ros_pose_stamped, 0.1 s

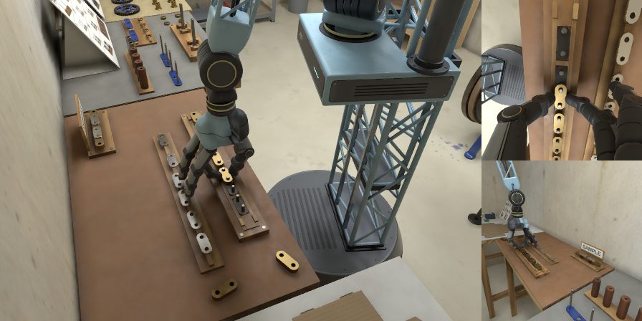R 408 297 44, 0 2 -100, 95 32 1, 17, tips 0 -24 176, 30 95 176, 0 16 177, -30 94 176. Camera 404 949 672, -4 -74 -67, -100 6 -1
pose: {position: {x: 0.4075, y: 0.2973, z: 0.0445}, orientation: {x: -0.583, y: -0.813, z: -0.010, w: 0.005}}
gripper: {position: 0.0168}
thumb: {thumb_x: 0.0000, thumb_y: -0.0238, thumb_z: 0.1759}
index: {index_x: 0.0303, index_y: 0.0949, index_z: 0.1760}
middle: {middle_x: 0.0000, middle_y: 0.0163, middle_z: 0.1775}
ring: {ring_x: -0.0303, ring_y: 0.0942, ring_z: 0.1763}

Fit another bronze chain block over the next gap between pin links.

pose: {position: {x: 0.4076, y: 0.2975, z: 0.0443}, orientation: {x: -0.583, y: -0.813, z: -0.010, w: 0.006}}
gripper: {position: 0.0024}
thumb: {thumb_x: 0.0000, thumb_y: -0.0198, thumb_z: 0.1749}
index: {index_x: 0.0303, index_y: 0.0948, index_z: 0.1761}
middle: {middle_x: 0.0000, middle_y: 0.0104, middle_z: 0.1755}
ring: {ring_x: -0.0303, ring_y: 0.0941, ring_z: 0.1763}
